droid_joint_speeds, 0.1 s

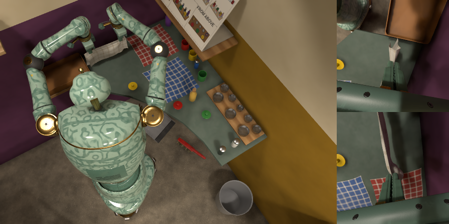R joints 132 17 -99 66 -109 119 -106, 616 -107 184, 5 2 -100, 91 40 5, 2. L joints 123 16 -80 81 153 -136 52, 549 61 182, 4 1 -100, 91 40 4, 2. Torso joints 182. Base. Camera -414 -213 1451, 40 -8 -91, -12 -99 3

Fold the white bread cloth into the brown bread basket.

[0.02, -0.14, 0.16, 0.02, -0.01, -0.13, 0.27, 0.99, 0.16, 0.28, -0.07, 0.29, 0.03, -0.06, 0.02, 0.99, 0.000, 0.000, 0.000, 0.00]
